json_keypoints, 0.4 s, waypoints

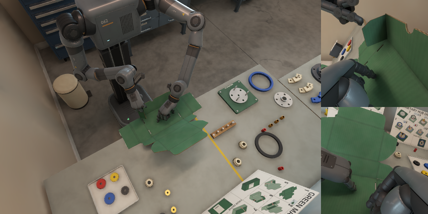R 470 -73 969, 4 31 -95, 93 -35 -8, 0, tips 23 44 81, 23 47 124, 6 44 75, -13 41 66. L 561 23 877, 26 -1 -97, -8 100 -3, 67, tips 17 10 122, 29 -102 125, 6 -44 75, -13 -40 67. Base. Camera 929 -283 1892, -39 27 -88, 55 83 2
{"right": {"points": [465.2, -110.8, 1083.3, 460.5, -69.9, 970.1, 479.2, -77.0, 968.6], "thumb": [23.3, 43.6, 80.6], "index": [23.5, 46.9, 123.7], "middle": [5.6, 43.7, 75.2], "ring": [-13.1, 40.6, 66.4]}, "left": {"points": [530.0, 24.2, 993.3, 557.3, 66.4, 876.0, 564.5, -20.1, 878.7], "thumb": [16.9, 10.3, 121.8], "index": [28.7, -102.3, 124.7], "middle": [5.6, -43.7, 74.6], "ring": [-13.1, -40.2, 66.9]}, "base": [0.0, 0.0, 0.000]}

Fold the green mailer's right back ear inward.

{"right": {"points": [512.9, -200.2, 1083.2, 510.4, -134.9, 982.1, 529.7, -139.6, 980.6], "thumb": [23.5, 44.6, 80.1], "index": [23.5, 48.0, 123.7], "middle": [5.6, 43.6, 74.9], "ring": [-13.0, 40.6, 66.3]}, "left": {"points": [529.8, 29.2, 978.5, 557.5, 65.3, 861.6, 563.6, -7.3, 863.4], "thumb": [20.4, 6.5, 122.8], "index": [28.0, -89.2, 127.4], "middle": [5.6, -43.7, 74.7], "ring": [-13.1, -40.2, 67.0]}, "base": [-0.1, 0.0, 0.000]}
